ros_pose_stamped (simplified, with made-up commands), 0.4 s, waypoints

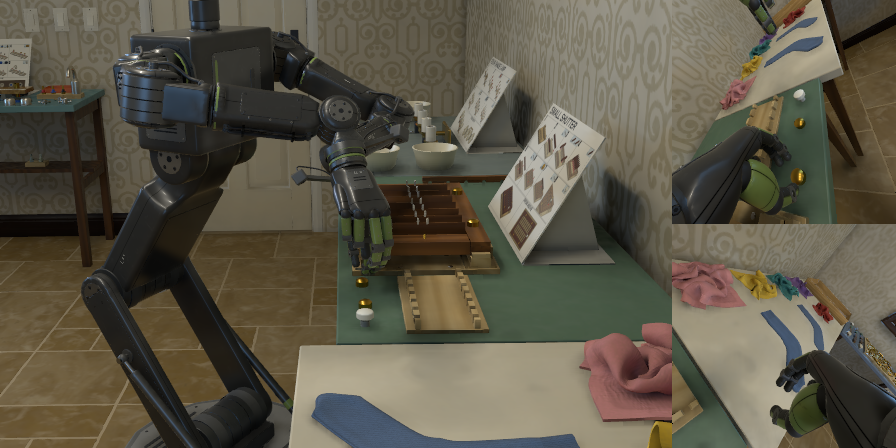R 602 -341 153, 0 1 -100, 77 -64 -1, 26, tips 15 27 124, 24 67 125, 6 68 125, -10 40 66, -22 39 60. L 449 -93 31, 1 0 -100, -86 50 -1, 32, tips 15 -24 124, 24 -70 125, 6 -70 125, -9 -40 65, -21 -39 60. Base. Camera 1180 -1416 588, -49 82 -30, 86 51 -2
right_pose: {position: {x: 0.6017, y: -0.3406, z: 0.1533}, orientation: {x: -0.905, y: -0.425, z: 0.001, w: 0.004}}
right_gripper: {position: 0.0259}
right_thumb: {thumb_x: 0.0148, thumb_y: 0.0265, thumb_z: 0.1239}
right_index: {index_x: 0.0235, index_y: 0.0672, index_z: 0.1250}
right_middle: {middle_x: 0.0063, middle_y: 0.0677, middle_z: 0.1250}
right_ring: {ring_x: -0.0095, ring_y: 0.0398, ring_z: 0.0662}
right_little: {little_x: -0.0216, little_y: 0.0394, little_z: 0.0596}
left_pose: {position: {x: 0.4489, y: -0.0929, z: 0.0313}, orientation: {x: -0.499, y: 0.867, z: -0.004, w: 0.004}}
left_gripper: {position: 0.0315}
left_thumb: {thumb_x: 0.0153, thumb_y: -0.0239, thumb_z: 0.1240}
left_index: {index_x: 0.0235, index_y: -0.0703, index_z: 0.1249}
left_middle: {middle_x: 0.0059, middle_y: -0.0704, middle_z: 0.1253}
left_ring: {ring_x: -0.0095, ring_y: -0.0404, ring_z: 0.0655}
left_little: {little_x: -0.0214, little_y: -0.0386, little_z: 0.0595}
base: {forward: 0.0000, left: 0.0000, turn_left: 0.000}

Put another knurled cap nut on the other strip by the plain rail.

right_pose: {position: {x: 0.6010, y: -0.3403, z: 0.1528}, orientation: {x: -0.905, y: -0.425, z: 0.001, w: 0.004}}
right_gripper: {position: 0.0261}
right_thumb: {thumb_x: 0.0149, thumb_y: 0.0265, thumb_z: 0.1238}
right_index: {index_x: 0.0235, index_y: 0.0671, index_z: 0.1249}
right_middle: {middle_x: 0.0062, middle_y: 0.0682, middle_z: 0.1247}
right_ring: {ring_x: -0.0095, ring_y: 0.0398, ring_z: 0.0663}
right_little: {little_x: -0.0215, little_y: 0.0394, little_z: 0.0597}
left_pose: {position: {x: 0.4489, y: -0.0927, z: 0.0014}, orientation: {x: -0.502, y: 0.865, z: -0.004, w: 0.004}}
left_gripper: {position: 0.0316}
left_thumb: {thumb_x: 0.0145, thumb_y: -0.0226, thumb_z: 0.1249}
left_index: {index_x: 0.0235, index_y: -0.0703, index_z: 0.1248}
left_middle: {middle_x: 0.0059, middle_y: -0.0705, middle_z: 0.1253}
left_ring: {ring_x: -0.0095, ring_y: -0.0404, ring_z: 0.0650}
left_little: {little_x: -0.0212, little_y: -0.0386, little_z: 0.0596}
base: {forward: -0.0001, left: 0.0001, turn_left: -0.001}
